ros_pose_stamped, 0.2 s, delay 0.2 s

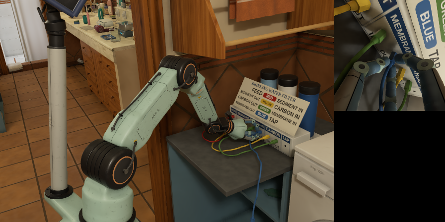R 712 7 765, 85 -28 -45, -2 -87 50, 11, tips 0 -8 147, 17 10 147, -9 9 148. Base. Camera -432 -716 1487, 60 69 -41, 73 -68 -7
pose: {position: {x: 0.7116, y: 0.0071, z: 0.7654}, orientation: {x: 0.844, y: 0.115, z: 0.471, w: 0.231}}
gripper: {position: 0.0107}
thumb: {thumb_x: 0.0000, thumb_y: -0.0078, thumb_z: 0.1470}
index: {index_x: 0.0169, index_y: 0.0095, index_z: 0.1467}
middle: {middle_x: -0.0087, middle_y: 0.0095, middle_z: 0.1480}
base: {forward: 0.0000, left: 0.0000, turn_left: 0.000}

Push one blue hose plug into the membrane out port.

pose: {position: {x: 0.7130, y: 0.0054, z: 0.7675}, orientation: {x: 0.842, y: 0.114, z: 0.473, w: 0.233}}
gripper: {position: 0.0229}
thumb: {thumb_x: 0.0000, thumb_y: -0.0208, thumb_z: 0.1445}
index: {index_x: 0.0170, index_y: 0.0099, index_z: 0.1469}
middle: {middle_x: -0.0123, middle_y: 0.0119, middle_z: 0.1480}
base: {forward: -0.0001, left: 0.0000, turn_left: 0.000}
